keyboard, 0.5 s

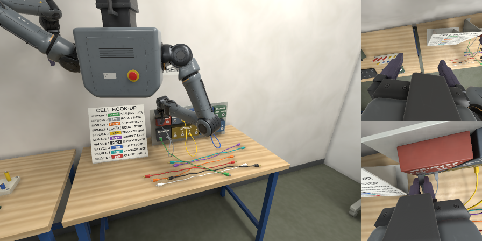R -145 502 1197, -16 86 48, 95 0 32, 15. L -680 92 1104, 2 99 10, 100 -2 0, 94. Base. Camera 714, 0 38 93, 100 0 0

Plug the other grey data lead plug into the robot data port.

R> a3 r1 w8 k2 x15
